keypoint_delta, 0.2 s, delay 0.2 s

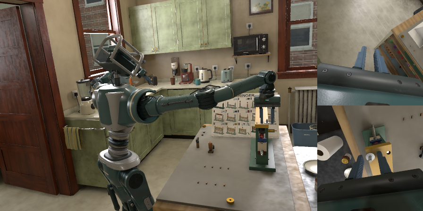R 475 398 1152, 0 100 0, -93 0 36, 34. L -100 269 2017, 59 76 27, 41 0 -91, 20. Base. Camera 655, -2 23 97, 100 10 0

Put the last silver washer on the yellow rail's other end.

R500477500504500498496500502 B500500500
